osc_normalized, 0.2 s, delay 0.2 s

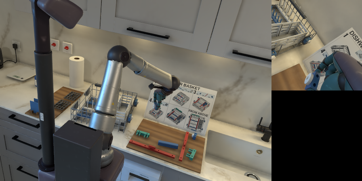R 556 -133 196, 0 1 -100, 86 51 1, 21, tips 15 21 124, 15 71 125, 6 45 63, -10 42 56, -22 42 51. Base. Camera -625 -316 900, 85 23 -47, 33 -94 13

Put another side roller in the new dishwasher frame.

[-0.028, 0.345, 0.000, 0.018, 0.003, -0.078, 0.87, 0.000, 0.000, 0.000, 0.000, 0.000, 0.000, 0.000, 0.000, 0.000, 0.000, 0.000, 0.000, 0.000, 0.000, 0.000, 0.000, 0.000, 0.000]
